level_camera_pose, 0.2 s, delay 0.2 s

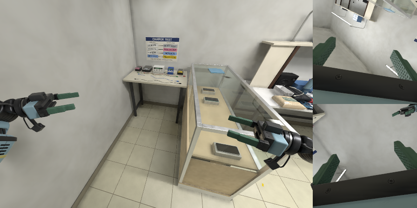R 274 294 269, -84 7 55, -55 -20 -81, 110. L -338 248 363, 90 7 43, -44 11 89, 110. Base. Camera 632, 0 59 81, 100 0 0
R569573317416507555445480419110 L415562341590507543456511589110 B500500500

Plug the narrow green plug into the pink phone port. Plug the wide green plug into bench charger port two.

R568578319419500558445465424110 L418567341588498548454526585110
